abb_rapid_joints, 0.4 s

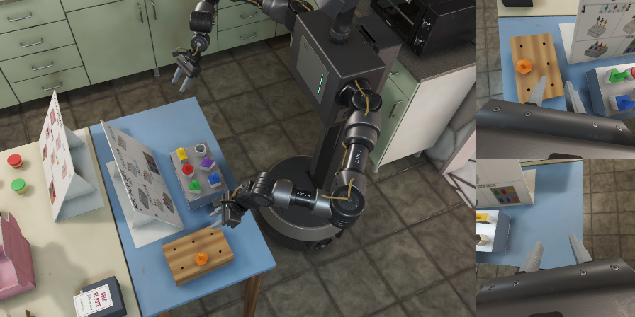R joints 96 54 -100 118 -58 -25 -48, 579 -292 185, 56 17 -81, 28 -96 0, 52. L joints 83 57 -83 99 -57 -17 -72, 638 360 171, 56 -17 -81, -30 -95 0, 35. Torso joints 743. Camera 819 1014 1501, -21 -53 -82, -94 35 2
T_ROB_R: MoveAbsJ [95.9,54.2,-99.9,118.0,-57.9,-24.7,-48.3], vmax, fine, tool0;
T_ROB_R: g_MoveTo 51.7;
T_ROB_L: MoveAbsJ [82.7,57.1,-83.3,99.4,-57.5,-17.4,-71.9], vmax, fine, tool0;
T_ROB_L: g_MoveTo 35.4;
Set_torso [742.6];

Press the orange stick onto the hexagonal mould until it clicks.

T_ROB_R: MoveAbsJ [96.0,54.3,-99.8,117.9,-57.9,-24.7,-48.4], vmax, fine, tool0;
T_ROB_L: MoveAbsJ [80.2,57.3,-83.4,85.4,-52.6,-14.9,-78.3], vmax, fine, tool0;
